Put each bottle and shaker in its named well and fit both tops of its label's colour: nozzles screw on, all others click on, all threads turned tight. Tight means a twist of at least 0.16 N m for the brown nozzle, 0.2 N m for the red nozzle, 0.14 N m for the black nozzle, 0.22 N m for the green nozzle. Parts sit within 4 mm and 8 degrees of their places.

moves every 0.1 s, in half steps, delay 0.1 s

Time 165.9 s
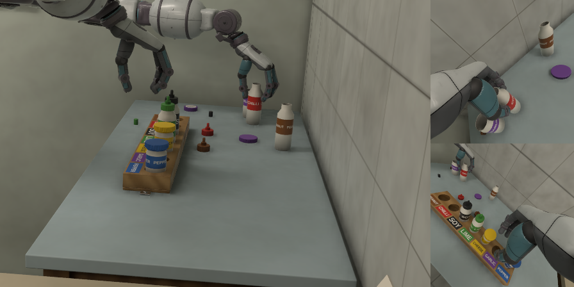C517 R463587640501600501597499525046t521524653i534591655m509591655e414518519 L543616767500600500404500526041t522472653i534411654m509412654e407559799

L492470493t500488498i499506499m500507498
L475466477i499507499m500508498
L455472461
L437478445t501487498
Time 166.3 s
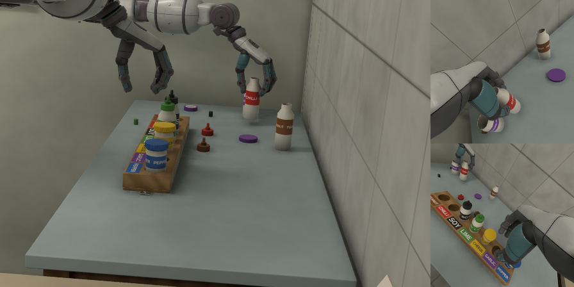C517 R463587640501600501597499525046t521524653i534591655m509591655e414518519 L540610764500600501403500526040t521472653i533412654m509412654e405557800

L427482434
L421486431
L421486431
L423486430
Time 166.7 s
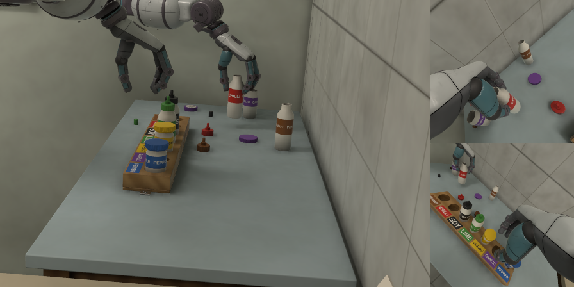C517 R463587640501600501597499525046t521524653i534591655m509591655e414518519 L526607752501600501403501526040t522472653i533412655m509412654e397552806

L422486428e474474516
L420486429e476472515
L421486431
L421488431
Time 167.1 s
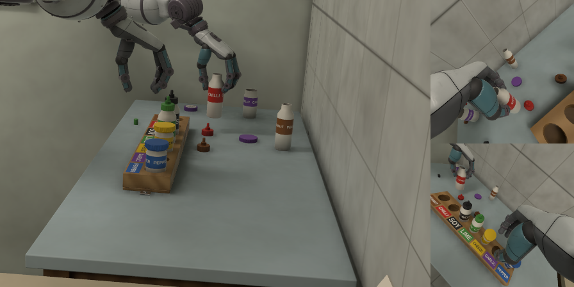C517 R463587640501600501597499525046t521524653i534591655m509591655e414518519 L508604735501600501403501526040t522472653i533412655m509412654e391546810

L423486430
L423486430
L424488432
L428490436
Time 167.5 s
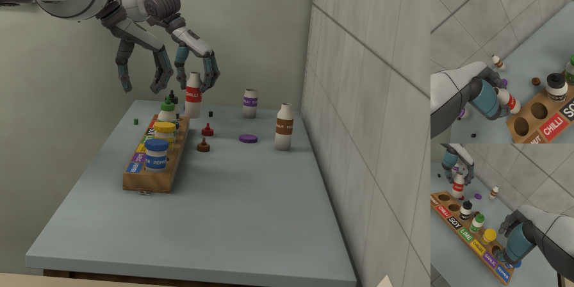C517 R463587640501600501597499525046t521524653i534591655m509591655e414518519 L492601719501600501403501526040t522472653i533412655m509412654e388544811

L439496444
L456508460
L475518477
L488516490
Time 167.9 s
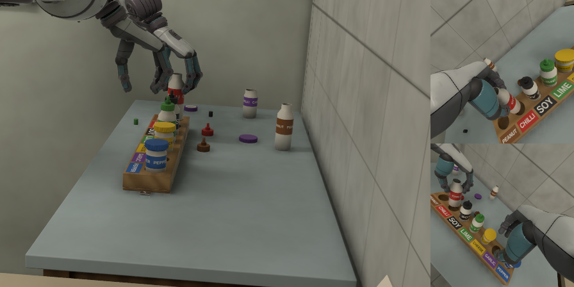C517 R462587640501600501597499525046t521524653i534591655m509591655e414518519 L480601708501600501403501526040t522472653i533412655m509412654e388545811

hold
hold
hold
L500506500501500497500
L500516500500502496500
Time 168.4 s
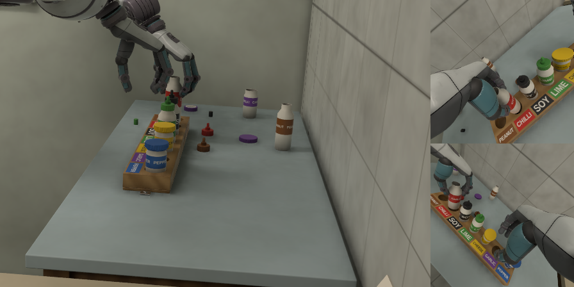C517 R463587640501600501597499525046t521524653i534591655m509591655e414518519 L479603708501600500403500526040t522472653i533412655m509412654e389546811

L500524500500502496500
L500524500
L500528500
L500532500
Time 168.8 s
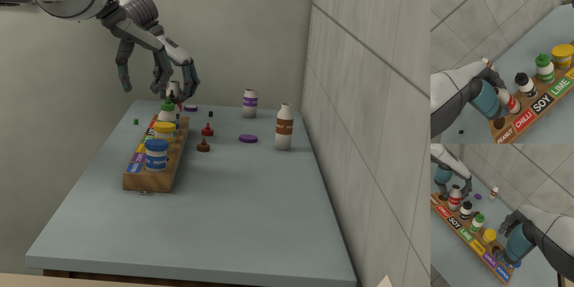C517 R463587640501600501597499525046t521524653i534591655m509591655e414518519 L480607708503600501404503527040t522472653i533412654m509412654e388546811

L500538500
L503534501t500489498i500504499m500504499
L504526503t500496500i500501500m500501500
L503518501t500501500i500501500m500499500
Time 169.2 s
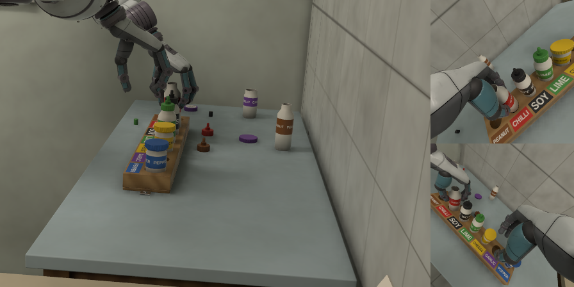C517 R462587640501600501597499525046t521524653i534591655m509591655e414518519 L479611707504600501404503527040t522473653i533412654m509414654e388548811

Li499500500m500498500
L502506499i499499500m500498500
Lt501500500m500498500
Lt501502500i500497500m500496500
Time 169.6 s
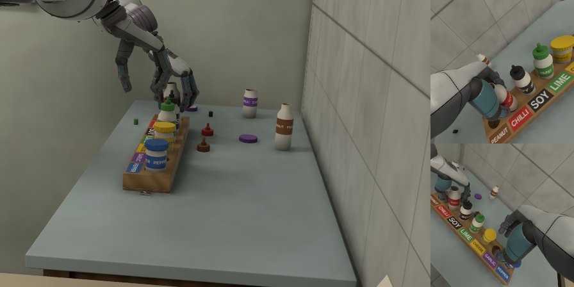C517 R462587640501600501597499525046t521524653i534591655m509591655e414518519 L479614708503600501404503527043t521475653i533411655m509413654e388549811

Lt501504500i500496500m500496500
hold
Lt500502500
hold
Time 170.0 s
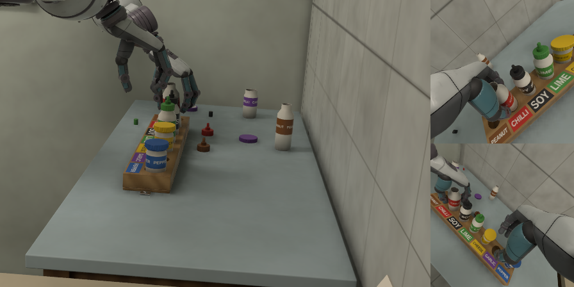C517 R463587640501600501597499525046t521524653i534591655m509591655e414518519 L480614708503600501404503527050t522478653i533407655m509408654e388549810

hold
Lt500499500m500499501
Lt499502500i501497500m500496501
Lt499504500i501495500m500494501
Lm500495500
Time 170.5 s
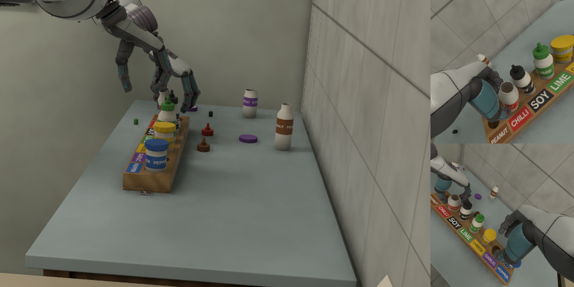C517 R463587640501600501597499525046t521524653i534591655m509591655e414518519 L480614708503600501404503527052t522479653i533406655m509407654e388549810

Lt500502500
hold
hold
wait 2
L495498494504492495500
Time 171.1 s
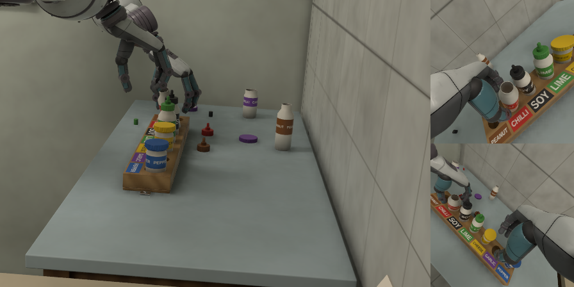C517 R463587640501600501597499525046t521524653i534591655m509591655e414518519 L480614708503600501404503527060t521482653i534402655m509402654e388549810

L488496486511486490500
L484496481515480485500e529530482
L485496481516478483500
L486494482518476482500
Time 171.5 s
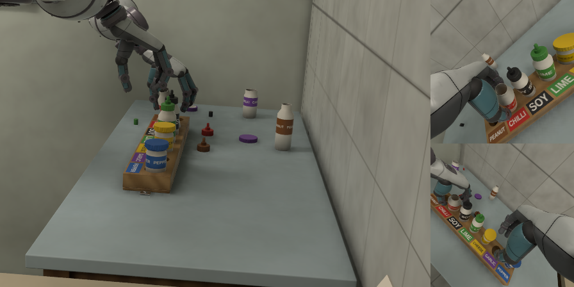C517 R463587640501600500597499525046t521524653i534591655m509591655e414518519 L478613705511599509402509516060t521482653i534402655m509402654e391552809

L487496484518474482500
L490498485519476484500
L491500487517478485500
L493498490512484489500
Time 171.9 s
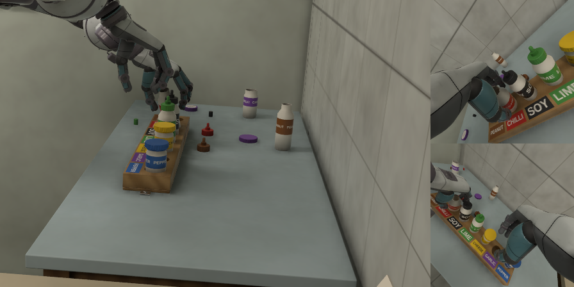C517 R463587640501600500597499525046t521524653i534591655m509591655e414518519 L476612703520595523402520501060t521482653i534402655m509402654e400563802

L496498493510490493500
hold
R500500500 L500502500502498499500
hold
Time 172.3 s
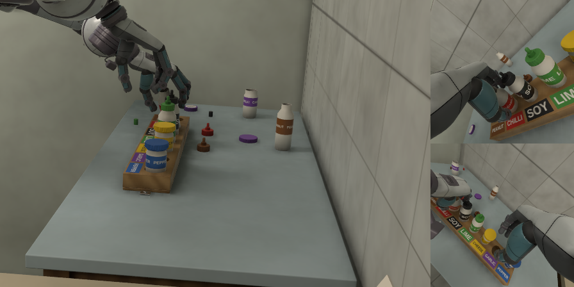C517 R463587640501600501597499525046t521524653i534591655m509591655e414518519 L475612702523593529403525495060t521482653i534402655m509402654e405570796

Lt500497500i500502500m500502500
Lt500494500i500505500m500505500
Lt500490500i500509500m500508500
Lt500489500i500511500m500510500
Lt500498500i500503500m500503500
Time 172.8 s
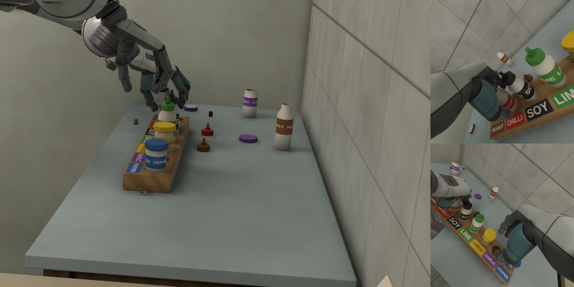C517 R463587640501600501597499525046t521524653i534591655m509591655e414518519 L475612702523593529403525495051t521477654i534406655m509406654e405570796

Lt500497499i499501499m500502499
Lt501491498i499503499m500504499
Lt501484497i499507499m499507498
hold
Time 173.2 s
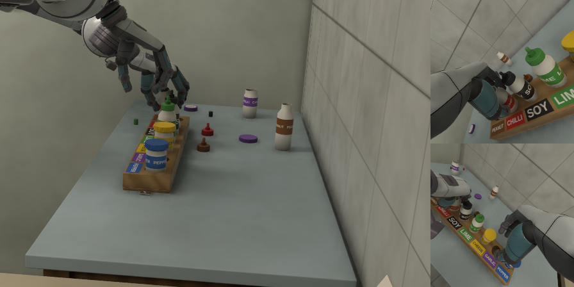C517 R463587640501600501597499525046t521524653i534591655m509591655e414518519 L475612702523593529403525495042t522473653i533411654m509410654e405570796

L502496504496500505500t500485497i499508499m500508498
L505490506490500507500t500485497m500509498
L508484511486500512500i499509499
L510482515482500514500
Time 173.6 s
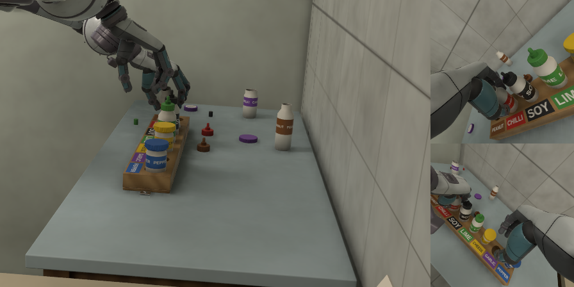C517 R463587640501600501597499525046t521524653i534591655m509591655e414518519 L476612702521594527403523495040t522471653i533412654m509411654e404568798

L513482516481500515500
L513482516481500515500
L513482516481500515500
L513484516481500515500
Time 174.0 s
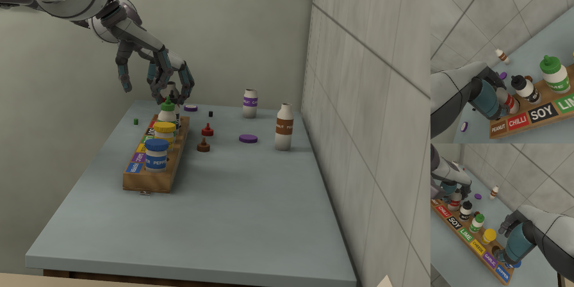C517 R463587640501600501597499525046t521524653i534591655m509591655e414518519 L478608705510599513401511492040t521472653i533413655m509411654e400561803

L512490514484500513500
L510492511489500508500
hold
hold
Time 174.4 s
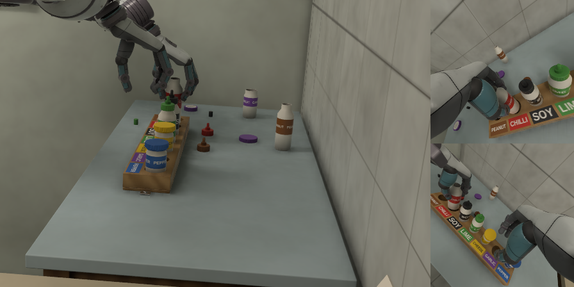C517 R463587640501600501597499525046t521524653i534591655m509591655e414518519 L480605707501600502400501492040t521472653i533413655m509411654e396555806

hold
hold
L497502499498500496500
L495504498498500492500
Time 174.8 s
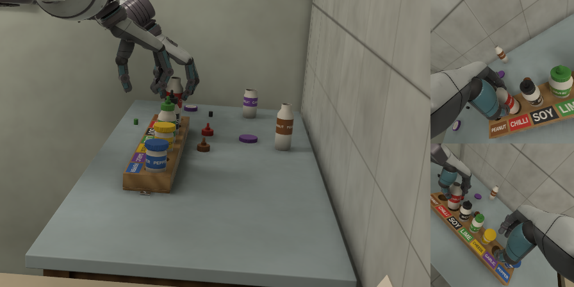C517 R463587640501600501597499525046t521524653i534591655m509591655e414518519 L480605707501600501400501492040t521472653i533413655m509411654e395555806

L496506500
L498506501
L500508500
L502510499
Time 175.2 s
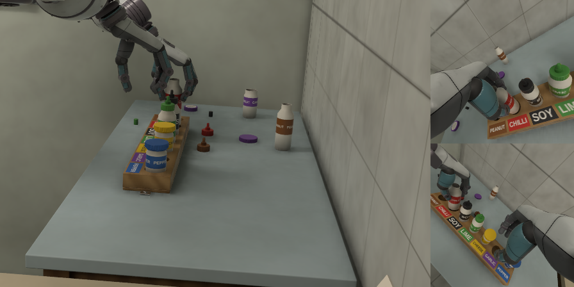C517 R463587640501600501597499525046t521524653i534591655m509591655e414518519 L479607707505600500400505492040t521472653i533413655m509411654e394554807

L500512500
L500514500
L500516500
L500520500
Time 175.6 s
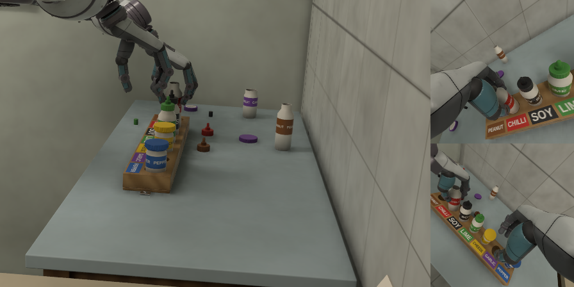C517 R463587640501600501597499525046t521524653i534591655m509591655e414518519 L479609707505600500400505492040t521472653i533413655m509411654e394555807

L500522500
L500522500
L500520500
L500516500
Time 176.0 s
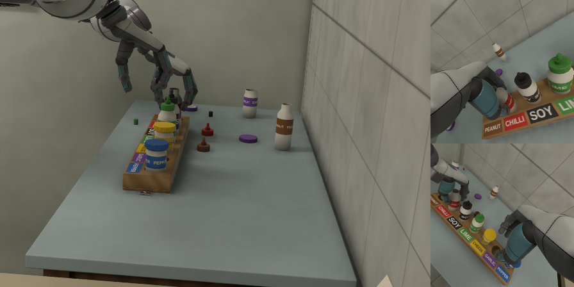C517 R463587640501600501597499525046t521524653i534591655m509591655e414518519 L479614707505600500400505492040t521472653i533413655m509411654e394557807

L500510500
L500508500
hold
hold
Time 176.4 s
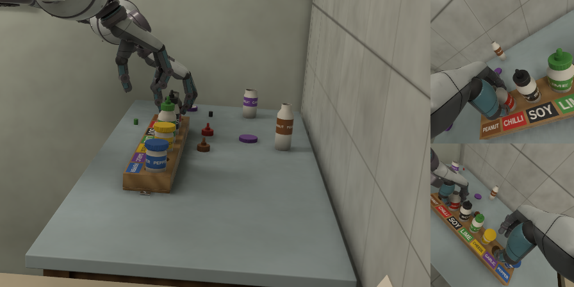C517 R463587640501600501597499525046t521524653i534591655m509591655e414518519 L479616707505600500400505492039t521472653i533413655m509411654e393558807

Lt500488498i500506499m500506499
Lt500496499i500502499m500502499
Lt500501500i500499500m500499500
hold
Lt500501500i500499500m500499500
Li500499500m500499500
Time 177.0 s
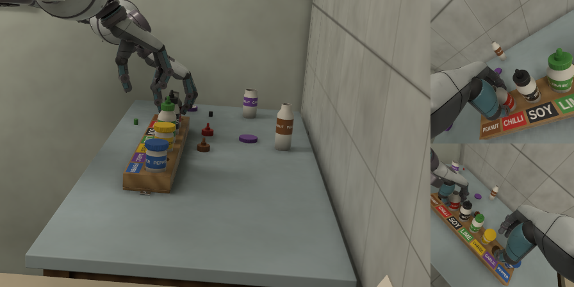C517 R463587640501600501597499525046t521524653i534591655m509591655e414518519 L479616707505600500400505492043t521474653i534411655m509409655e393558807

Lt500503500i500497500m500497500
Lt500505500i499494500m500495500
Li500496500
Lt500502500m500499500
R501498502t500501500i500499500m500499500 L500496500
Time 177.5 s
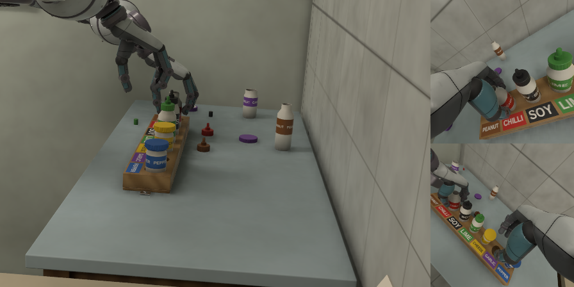C517 R463587640501600501597499525046t521524653i534591655m509591655e414518519 L479616707505600500400505492052t521478653i533406655m509405655e393558807

R506490511t500503500 L500478500
R512484523t501506499i500497499m500497499 L500456500e504478503
R523490544t500501500i500500501m500499500 L504428503
R533502564i500500501e547496559 L510410506500502500500
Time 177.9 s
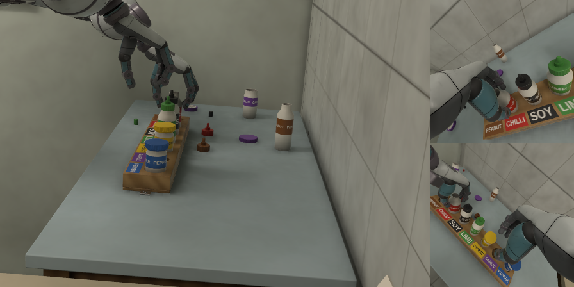C517 R464585643501600501597499525041t522528653i534589654m509589654e416517522 L479610707505600500400505492052t521478653i534406655m509406655e394556807

R543512582i500501501e557498579 L527406517
R549514589e558506585 L544408529499504503500
R550516591i500500499e553510585 L561416538499506503500
R547520590e549516585 L572426543499506503500
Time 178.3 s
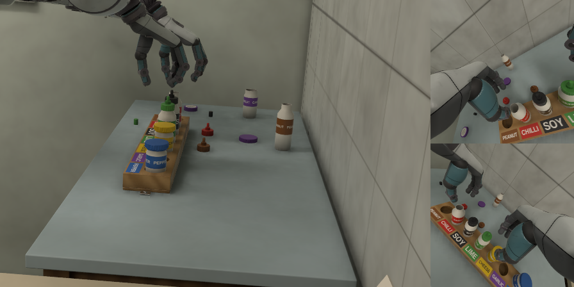C517 R473587660500600500597500525043t521527653i534590655m509590654e426517537 L486590712504600500400504494052t521478653i534406655m509406655e395550808

R547516590e544514590 L579434547
R547518590e540516590 L580440549500504500500
R550516591e535516588 L580442550500506500500
R550518591e530518588 L581444552
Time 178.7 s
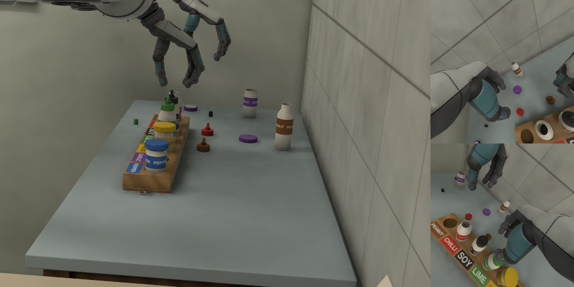C517 R483591680500600500597500525043t521526653i534590654m509590654e436520557 L502576722502600500400502498052t521478653i534406655m509406655e398548806

R549518589e527518594 L582444550500504500500
R547520590e522522590 L582444550502504499500
R547526590 L582444550502504499500
R548532588503498496500e515570585 L580446550500504500500
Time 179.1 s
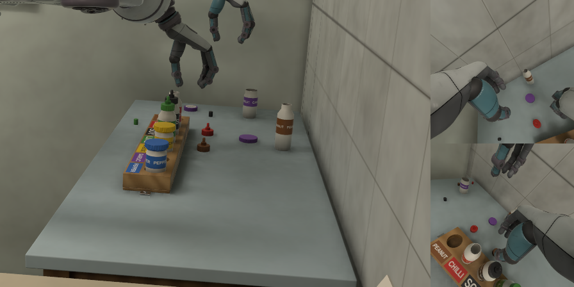C517 R492595700500600500597500525043t521526653i534590654m509590654e441523578 L519564733501600500400501501052t521478653i534406655m509406655e405548802

R546538584e509602581 L573450545500504500500
R542554577501500497500e501600580 L564464536502504499500
R538566568e494596580 L544486524
R532576558e489582569 L526504516
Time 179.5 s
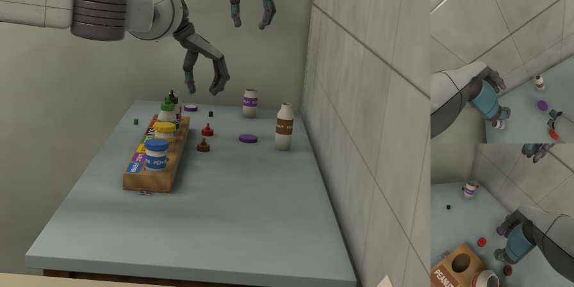C517 R502604717500600500597500526043t521526653i534590654m509590654e443540597 L534555743500600500400500504052t521478653i534406655m509406655e415548795

R522584543e488564551 L511510508
R515582528e485566537
R508570511e485572519
R504550503e488554506
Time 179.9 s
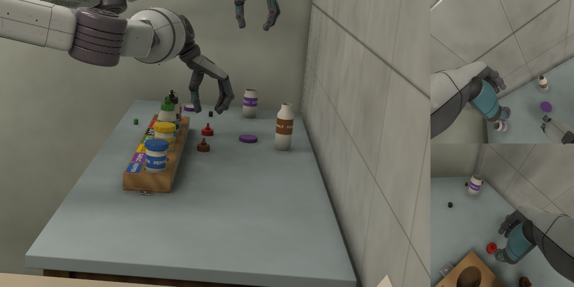C517 R505621726500600500597500526043t521526653i534590654m509590654e440556609 L536556744500600500400500504052t521478653i534406655m509406655e417548794

R504528498
R500508500501500497500
hold
hold
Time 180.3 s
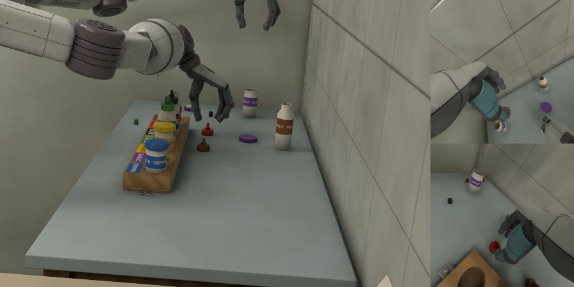C517 R506626726501600501597498525043t521526653i534590654m509590654e438563611 L536556744501600500400501504052t521478653i534406655m509406655e417548794

R499516498
R501532497501500497500
R501542497
R499540498
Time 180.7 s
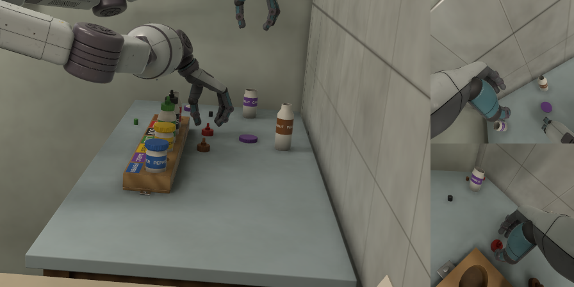C517 R506630726503600501597497525043t521526653i534590654m509590654e438565610 L536556744501600500400501504052t521478653i534406655m509406655e417548794

R498534501
R500522500e493520504
R500512500e495514503
Re496508502
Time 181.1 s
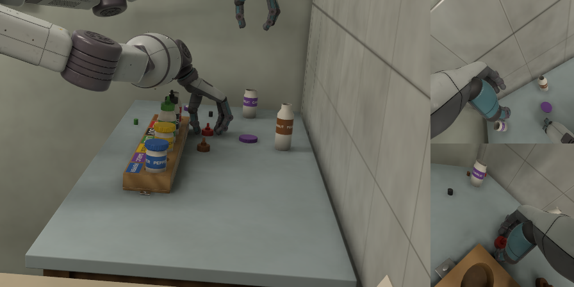C517 R506636726503600501597497525043t521527653i534590654m509590654e436569611 L536556744501600500400501504052t521478653i534406655m509406655e417548794

hold
R502504499t500500501i500499500m500498500
Rt500504500i500496500m500495500
Rt500507500i500492500m500492500
Rt500511500i500490500m500490500
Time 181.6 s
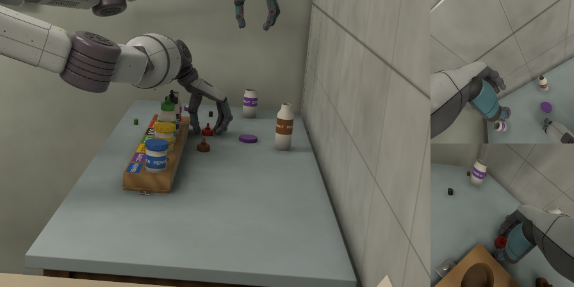C517 R506636726502600501597497526041t521527653i534589654m509588654e436570611 L536556744501600500400501504052t521478653i534406655m509406655e416548794

Ri500494500m500495500
Rt500501500i500496500m500499500
Rt500504499i500499500m500498499
Rt501508498i499497499m500496498
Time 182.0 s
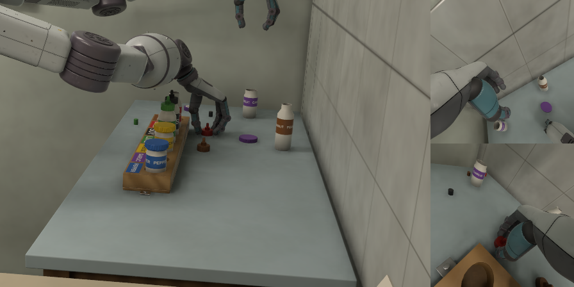C517 R506636726502600501597498526030t521531654i534581655m509582655e436570611 L535556744501600500400501504052t521478653i534406655m509406655e416548794

Rt501513497i499496499m500494498
Rt501514497
R502502499i499495499m500494498
R502484499
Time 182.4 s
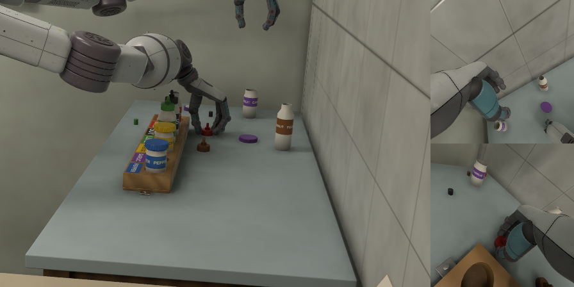C517 R506636726502600501597498526028t521532653i534581655m509580654e436570611 L536556744501600500400501504052t521478653i534406655m509406655e416548794

R502462499500500500500 L500504500498502501500t501501500i500499500m500499500
R499436498501500502500 L489510497491502500500t501505500i500496500m500496500
R493420495500500504500e513460486 L477522494485502501500t500507500i500494500m500494500
R486408490501500506500e516452478 L463538490477504503500
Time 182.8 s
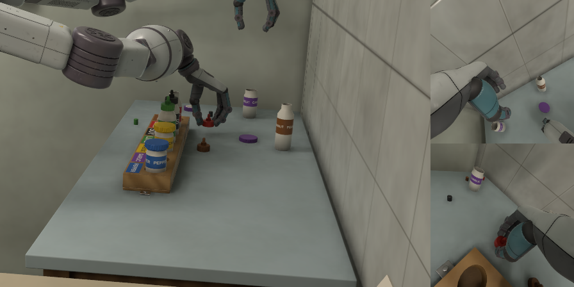C517 R506627725501600502597498525028t521532653i533581655m509580654e437567610 L534557743500600496400501505056t521480653i534404655m509404655e415549795

R478404484501500506500e514454470 L452550487470506502500t500503500
R467408476504500507500e513454460 L446560483465508502500
R457416469502500508500e514434450 L443562482462508504500
R446430461502500508500e511438443 L445562481461508507500
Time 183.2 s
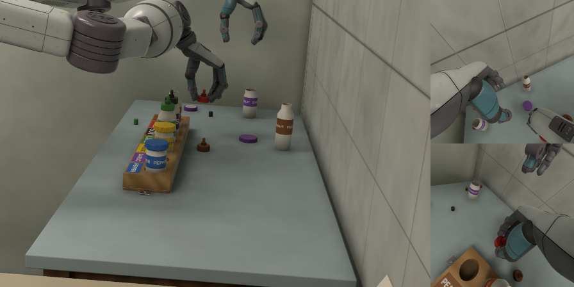C517 R500607721498600503597502525028t521532653i533581655m509580654e440557603 L524568739499597475401501510064t521484653i534400655m509400655e403550803

R438446455502500508500e504462439 L444562480461508507500
R444466457502500508500e500486444 L445564481461508507500
R451482462502500508500e499492455 L444566480461508507500
R459494469e498482462 L445566481461506507500
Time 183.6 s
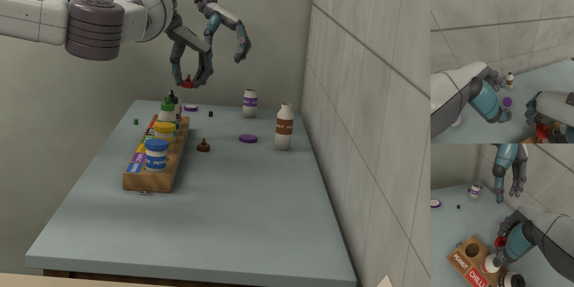C517 R488597712494600505597505525028t521533653i533581655m509580654e442549590 L512581733493586450401501516064t521484653i534400655m509400655e388545811

R465500476500500504500e498484470 L445566481462506509500
R474512480498500505500e498500479 L445566481463508510500
R482522487500500504500e497512486 L447566480463508510500
R493518495 L452562482464506510500
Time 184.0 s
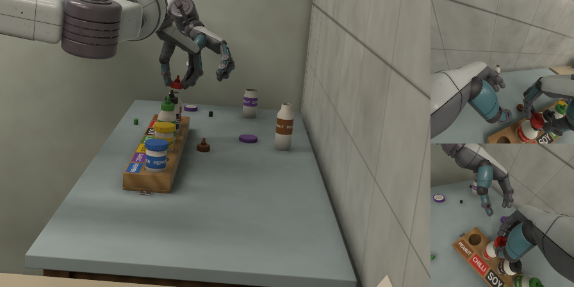C517 R481598707491599505596508525028t521533653i533581655m509580654e441547583 L500594727485569430402501522064t521484653i534400655m509400655e380540814

R499506498499500503500 L456556485468506508500
L464546487476504506500
L474532489482504505500
L477526490485504506500
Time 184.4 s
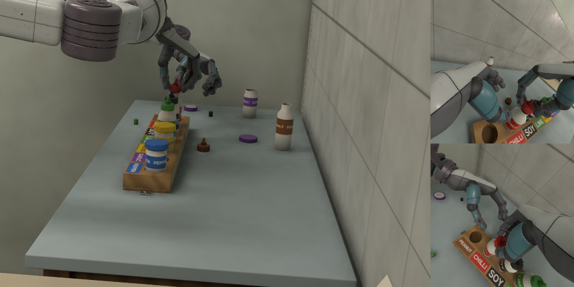C517 R481599707490599505596509525028t521533653i533581655m509580654e441548582 L492604723480553418403502525064t521484653i534400655m509400655e378541815

L478526489485504506500e495536498
L482524491487502505500e490544498
L483524493488502504500e483554498
L484522495488502504500e485550497
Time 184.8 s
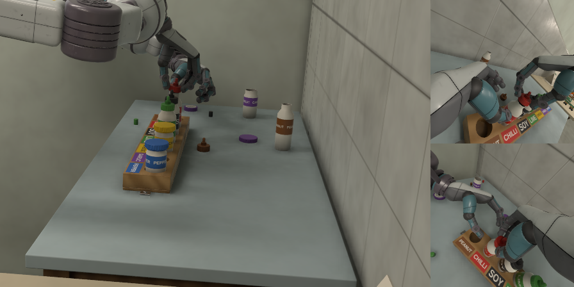C517 R481599707489599505596509525028t521533653i533581655m509580654e441548582 L487609721476544413404501527064t521484653i534400655m509400655e377547814

L484526495487502505500e486556494
L482532491487504505500e484568490
L486534494487504505500e482574487
L492530497488502504500e483572484
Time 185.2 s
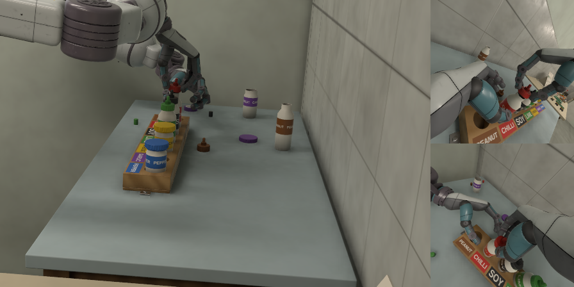C517 R481599707490599505596509525028t521533653i533581655m509580654e441548583 L484614719473535410404501529064t521484653i534400655m509400655e374559813

L495518498
hold
L499500498
hold
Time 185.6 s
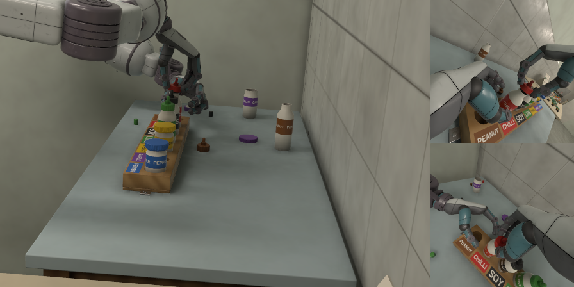C517 R481599707490599505596509525028t521533653i533581655m509580654e441548583 L483617719472531409404501529064t521484653i534400655m509400655e371568811

R500500500502500499500 L501502497
R500504500504500500500 L497506486e496524493
R500508500506502499500t499512497i500494498 L491512471500502500500e492538489
R498510501 L487514462e491544487
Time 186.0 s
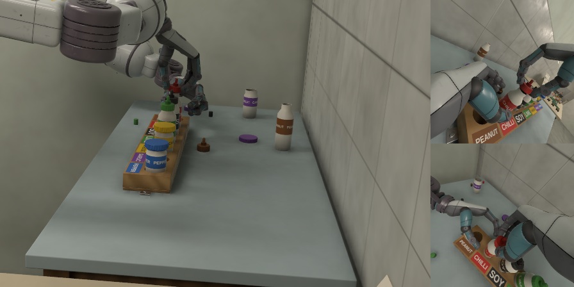C517 R481600707490599507596508525028t521533653i533581655m509580654e441549582 L482618717472531409405501530064t521484653i534400655m509400655e371570811

R495510503501500497500 L487512462500502500500e491542487
R493510504497500490500 L489512470e491536487
R495506503493500483500 L494506480e493524490
R495506503493498481500 L497504490e497512495
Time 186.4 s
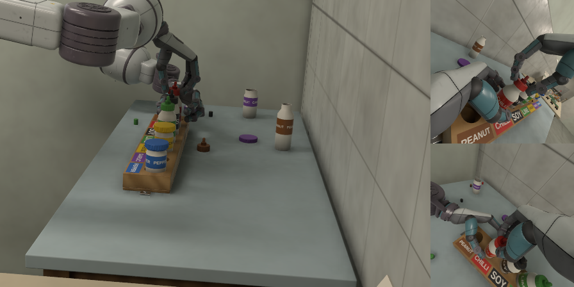C517 R480602707495600507597503525028t520532653i534580654m509580654e441550581 L480621710471531409405501531064t521484653i534400655m509400655e369579808

R495508503495500487500 Le499506498
R498504501496500493500t502512497i499495499
hold
hold
